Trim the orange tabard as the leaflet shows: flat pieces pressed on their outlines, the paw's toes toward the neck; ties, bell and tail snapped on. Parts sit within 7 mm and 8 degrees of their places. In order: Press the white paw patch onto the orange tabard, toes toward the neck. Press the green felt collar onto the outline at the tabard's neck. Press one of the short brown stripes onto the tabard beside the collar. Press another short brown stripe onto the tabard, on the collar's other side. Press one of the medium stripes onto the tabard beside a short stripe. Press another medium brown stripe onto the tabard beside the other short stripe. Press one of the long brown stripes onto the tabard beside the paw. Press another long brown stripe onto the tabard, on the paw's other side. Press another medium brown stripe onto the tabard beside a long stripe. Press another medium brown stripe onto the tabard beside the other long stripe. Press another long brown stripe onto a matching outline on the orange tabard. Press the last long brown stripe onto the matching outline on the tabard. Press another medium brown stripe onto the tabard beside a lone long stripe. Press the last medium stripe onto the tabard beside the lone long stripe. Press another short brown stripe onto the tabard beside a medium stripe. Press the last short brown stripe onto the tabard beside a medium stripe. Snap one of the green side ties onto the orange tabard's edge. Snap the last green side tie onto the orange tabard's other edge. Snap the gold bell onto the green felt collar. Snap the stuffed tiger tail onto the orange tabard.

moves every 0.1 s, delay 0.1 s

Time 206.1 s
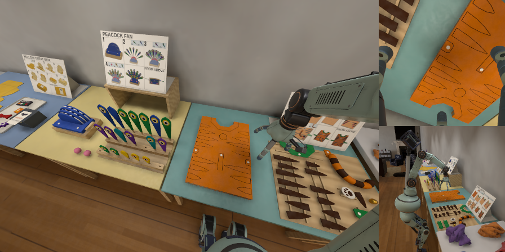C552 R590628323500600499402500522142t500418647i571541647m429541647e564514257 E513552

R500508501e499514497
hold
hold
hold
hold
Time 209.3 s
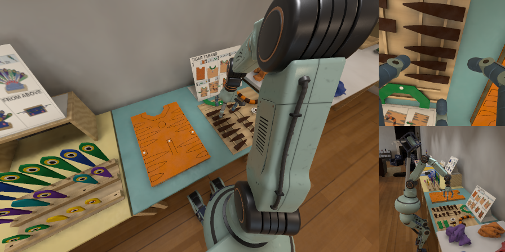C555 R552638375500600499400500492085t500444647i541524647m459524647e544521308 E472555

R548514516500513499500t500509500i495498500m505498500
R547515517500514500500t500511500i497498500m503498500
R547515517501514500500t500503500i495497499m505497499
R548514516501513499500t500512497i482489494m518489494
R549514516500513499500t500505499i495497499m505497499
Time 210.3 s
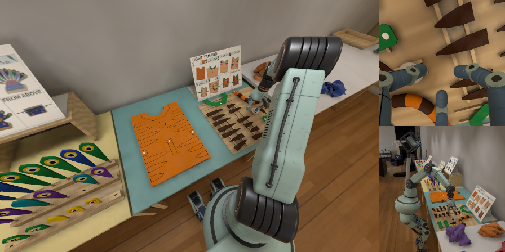C555 R607655395500600499411500545053t500464647i530517646m470517646e573547331 E472555

R535510512501509499500
R523507508500506499500
R511504504
hold
R500499501
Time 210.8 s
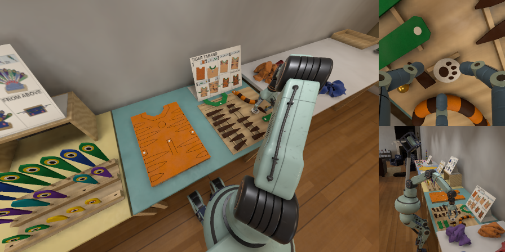C555 R620659399500600499417500555058t500463647i532518647m468518647e580556333 E472555

hold
R500500500
R499501500
R496504503
R493509506
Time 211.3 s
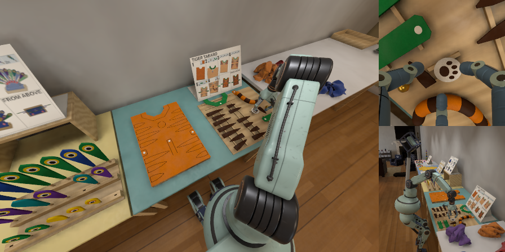C555 R620659399500600500417500555058t500463647i532519647m468518647e580556334 E472555

R493515506
R495519504501500500500
R497518502
R499514500
R500510500
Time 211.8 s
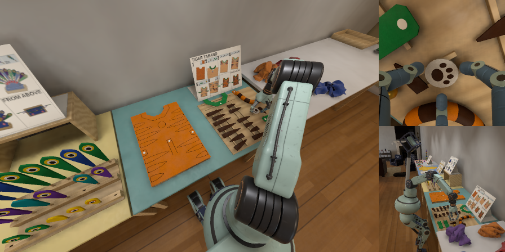C555 R617667402500600500417500555058t500463647i532519647m468518647e579561336 E472555

R500507500
hold
hold
Rt500505500i496498500m505497500
hold
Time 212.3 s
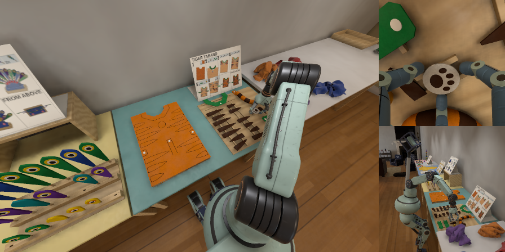C555 R617670402500600500417500555057t500464647i532518647m469518647e580562337 E472555

Rt500505500i495498500m505497500
Rt500500499i495498500m504498500
Rt500503499i498499499m503499499
Rt500506498i493496498m507496497
Rt500508498m507496497
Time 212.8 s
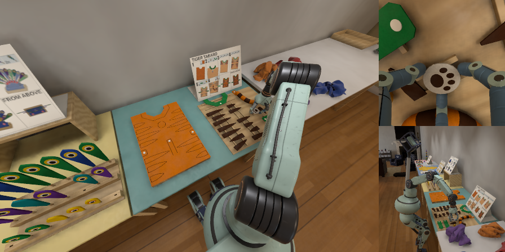C555 R617670402500600500417500555051t500466647i530517647m472516647e580562337 E472555

Ri493496498
hold
Rt500506499
hold
R500499500
R500491500
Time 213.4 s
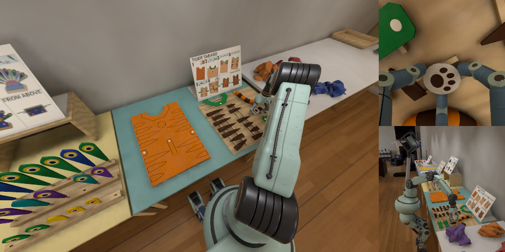C555 R617670402500600500417500555050t500467647i529516646m473516646e580562337 E472555

R497480500
R485472497500503500500
R470470494499505500500
R458477491499508500500
R451488490500510501500
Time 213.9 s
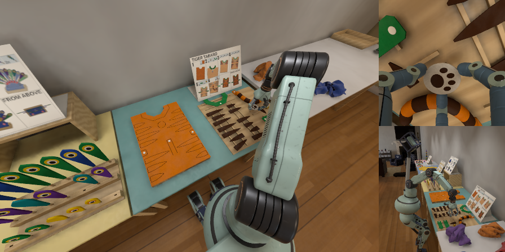C555 R609658400501600500420500560049t500467647i529516646m473516646e574553334 E472555

R448496490500512501500
R447499490499512501500
R446500490499512500500
R447500489500511500500
R448500489500511501500
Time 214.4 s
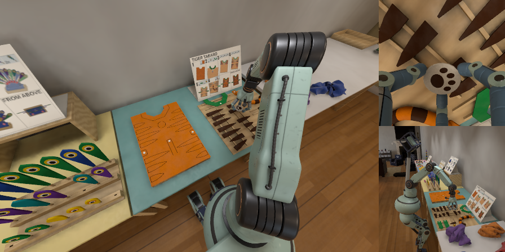C555 R580656394501600500435500576049t500467647i529516646m473516646e559540329 E472555

R448500490499511501500
R447500490499512501500
R447500490500512501500
R447500489500511501500
R448500489500511501500
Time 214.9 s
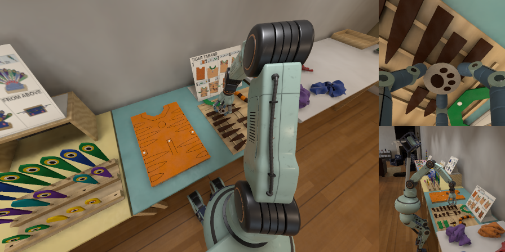C555 R551656388500600501453500588049t500467647i529516646m473516646e545535324 E472555

R447500490499512501500
R447500490499512501500i493496498m506495498
R447500490500511501500
R447500489500511501500
R446500489500512500500
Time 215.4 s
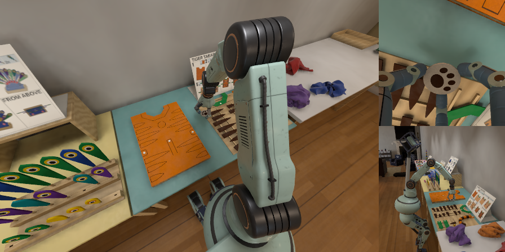C555 R522656383500600501473500596049t500467647i529517646m472516646e533533320 E472555

R447500490500512500500
R448500490499512501500
R447500490499511501500
R447500489500511501500
R446500489500512501500
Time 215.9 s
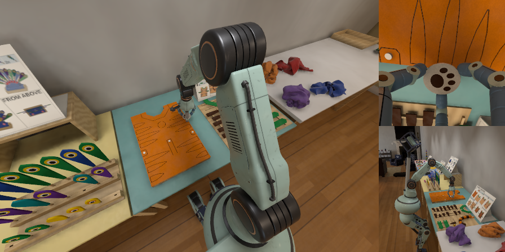C555 R493656377501600500494500600049t500467647i529516646m472515646e520534318 E472555

R447500490500512501500
R447501490500512501500
R448503490500511501500
R452506490500510501500
R463509493500508501500
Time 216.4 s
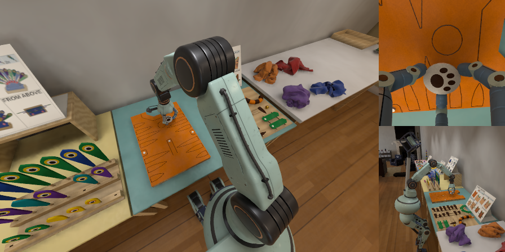C555 R465657371500600500516500599049t500467647i529516646m472515646e508539316 E472555

R476510495500505500500
R489507498
R496502499500501501500
R500500500
hold
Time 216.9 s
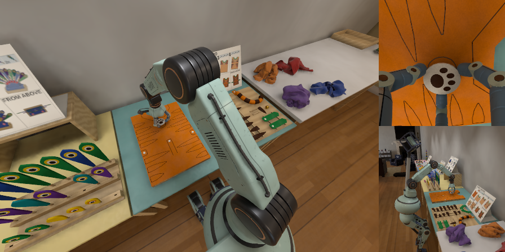C555 R456660369500600500523500597049t500467647i529516646m472515646e501545316 E472555

hold
hold
R501507500500499500500
R501513499500498500500
R501512499
R500508500t500505499i495496499m505497499
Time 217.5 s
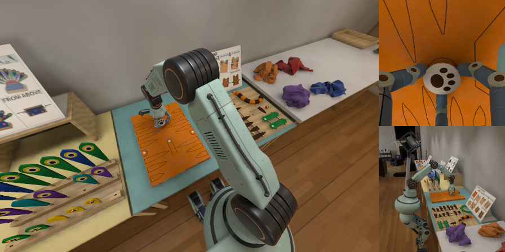C555 R456664369500600500521500598049t500467647i529516646m472515646e501546317 E472555

Rt500502500i498499500m502499500
Rt500499500i501501500m499500500
Rt500497500i503502500m497502500
Rt500497500m497502500
Ri502501500
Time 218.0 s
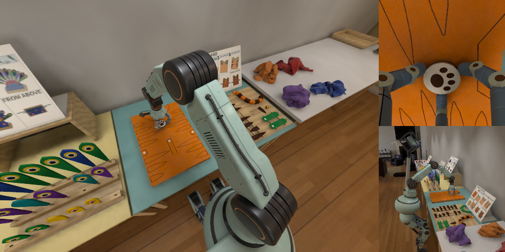C555 R456665369500600500521500598053t500465647i531517647m471516647e500547318 E472555

Ri501500500m498501500
hold
hold
R500495500
R502491499i499500500
R508492493t500499500
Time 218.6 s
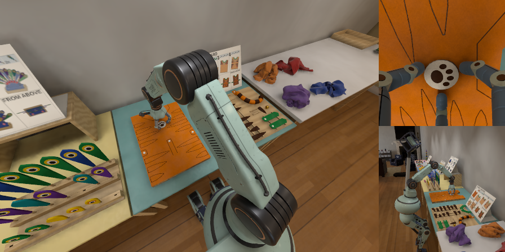C555 R457663369500600500521500598057t500463647i532518647m468518646e501546317 E472555

R514497487i500501500m499501500
R515501486
R512504489
R507507494
R503509498
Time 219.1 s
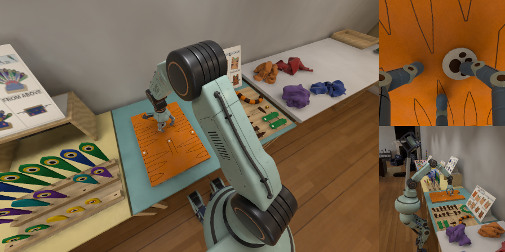C555 R463663363500600500521500598059t500462647i532519647m468518646e504541315 E472555

R500507500
hold
hold
R502495500
R506485502i502501502
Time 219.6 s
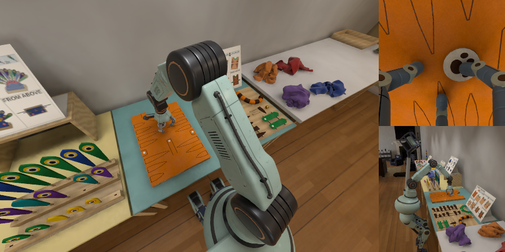C555 R463664364499600501521499598059t500462647i532519646m468519646e504541315 E472555

R519480511499501499500
R534481519500502499500
R543489525500504500500i499500499
R546496527500505500500
R548499528500505499500
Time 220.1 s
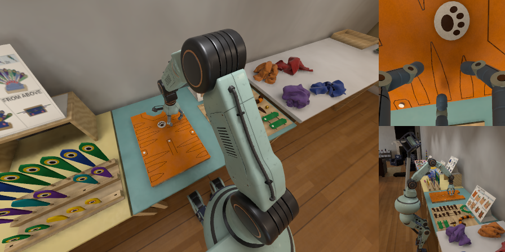C555 R481656374499600500526500596059t500462647i532519646m468519646e514536316 E472555

R547500527500505499500
R548500527500505500500
R548500527500506500500
R547500526500506499500
R548500527500505499500
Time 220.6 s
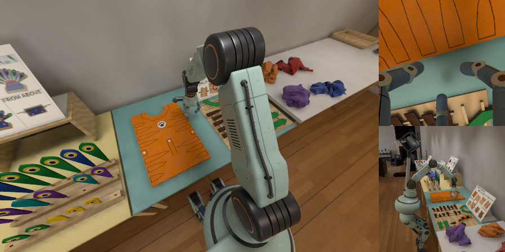C555 R507656389500600500536500593059t500462647i532519646m468519646e525538323 E472555

R547500527500505500500
R547500528501506500500
R548500527501506499500
R547500527501505499500
R548500527500505499500
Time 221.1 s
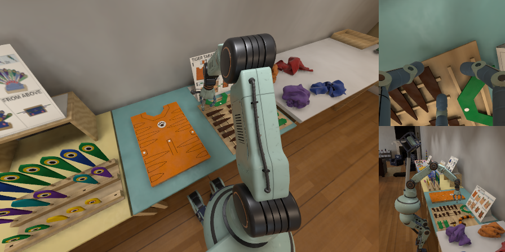C555 R533656403500600500545500589059t500462647i532519646m468519646e537544331 E472555

R548501528500505500500
R546504527501505500500
R544507525501505499500
R534510519500504499500
R522511512500503500500
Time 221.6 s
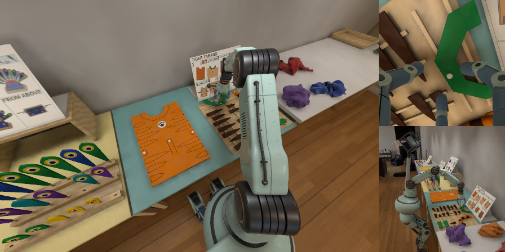C555 R556659416500600499553501585059t500462647i532519646m468519646e548556340 E472555

R510507506
hold
R500500500
hold
R500502500
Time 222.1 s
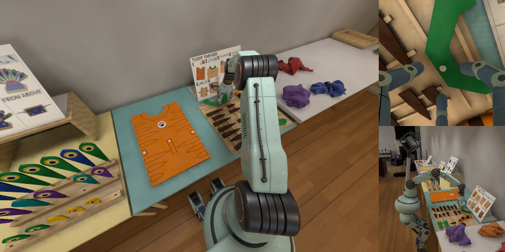C555 R559661418500600500554500584059t500462647i532519646m468519646e550558341 E472555

R500510500
R500518499500501500500
R500519500
R500515500
R500510500
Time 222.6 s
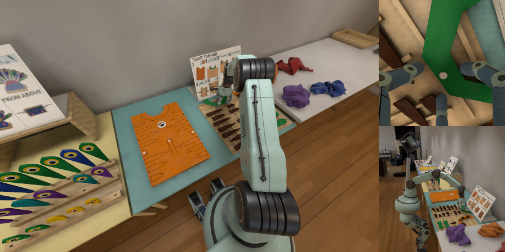C555 R559668418500600500555500584059t500462647i532519646m468519646e550561342 E472555

R500506500
R500504500
Rm497501501
hold
Rt500506499i497497500m502498501
R501501500500500500500m503498501
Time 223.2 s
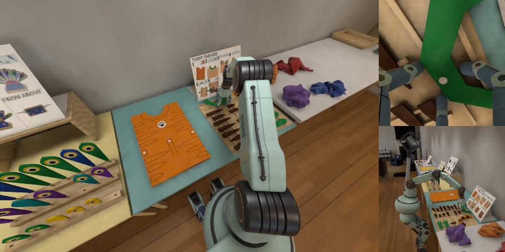C555 R559670418500600500555500584058t500462647i532519646m470518646e550563343 E472555

Rt500506500i497498501
Rt500501500i499500500m500499500
Rt500503499i495498499m504497499
Rt500506498i491495497m508495497
hold
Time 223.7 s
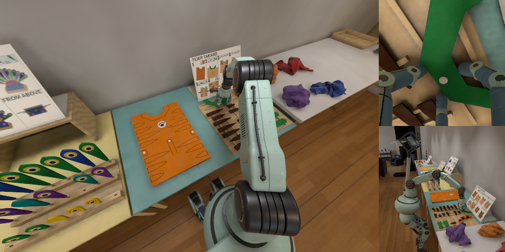C555 R559670418500600500555500584048t500469646i529517646m473515646e550563343 E472555

Rt500506499i491495498m508496498
hold
Ri491494498m507498499
Rt500505498m507498498
R500499500
R499491499i492495497m507499498
R497481499
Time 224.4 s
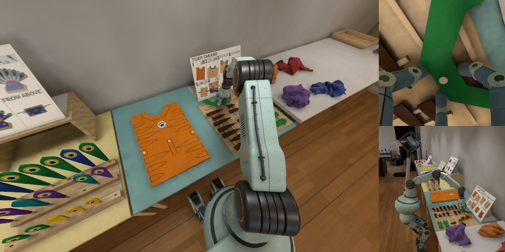C555 R559669418500600500555500584046t500470646i529517647m475514646e550563343 E472555

R486472495
R472470491
R461478488m506497498
R453489485
R451496484
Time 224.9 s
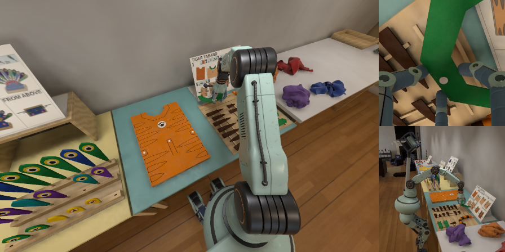C555 R545657414500600500555500584046t500471646i530517646m475514646e544553338 E472555

R449499484
R449500484
R449500484
R450499485500499501500
R449500484
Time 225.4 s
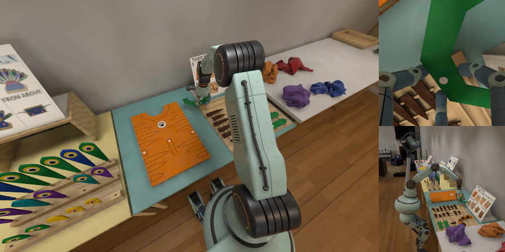C555 R518656405500600500555499584045t500471646i529517646m475513646e531547332 E472555

R450500484
R449500484
R449500484
R449500484
R450500484499499500500
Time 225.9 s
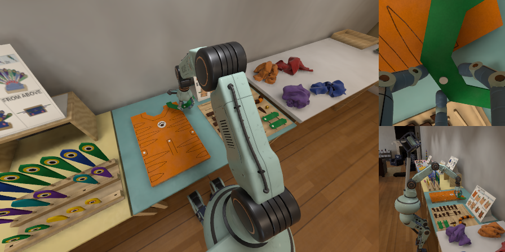C555 R490656396500600501554499584045t500471646i529517646m475513646e519546328 E472555

R450500485
R450500484
R449501484
R451504484i492494498m507499498
R455507486
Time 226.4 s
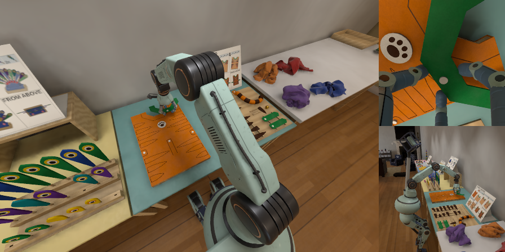C555 R463657387501600500553500585045t500471646i529517646m475513646e506550324 E472555

R466509490
R477510493i491495498m506497498
R489506497
R497502499
hold
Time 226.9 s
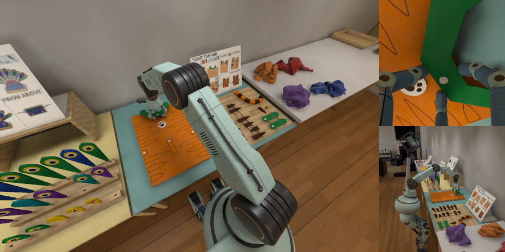C555 R450661383501600500553500585045t500471646i530517647m475514646e498557323 E472555

R500500500
R500501500
R500506500
R500510500
R500510500500501500500
R500508500t500504499i493496498m505498499
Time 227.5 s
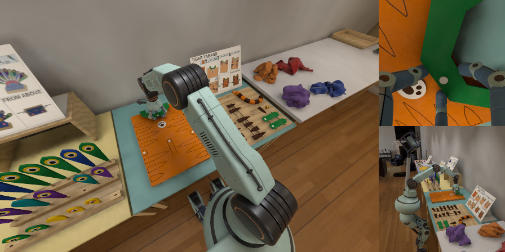C555 R449663383500600500553500585045t500471646i530517647m475513646e497558323 E472555

R500504500t500501500i498499500m502499500
Rt500499500i501500500m499501500
Rt500497500i503501500m497502500
Rt500495500i504502500m496503500
Rt500494500i504502499m494504500
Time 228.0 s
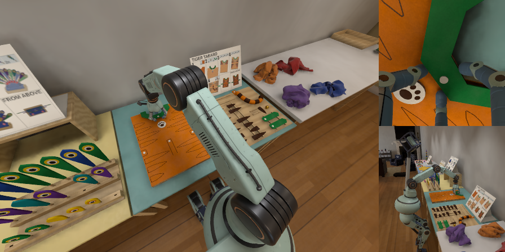C555 R449665383500600500554500584049t500469646i531518647m473514646e497559324 E472555

Ri501501499
Ri499500500
hold
R500495500m499501500
R499491501t500499501
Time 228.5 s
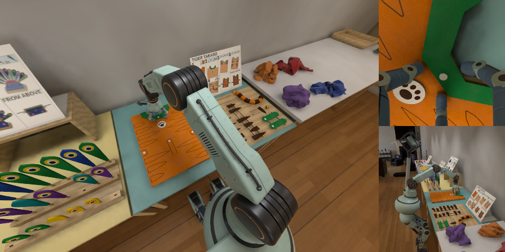C555 R449665383500600500554500584059t500463646i533519647m468518646e497559324 E472555

R496493507
R493497514
R492501515
R493504513
R497507507
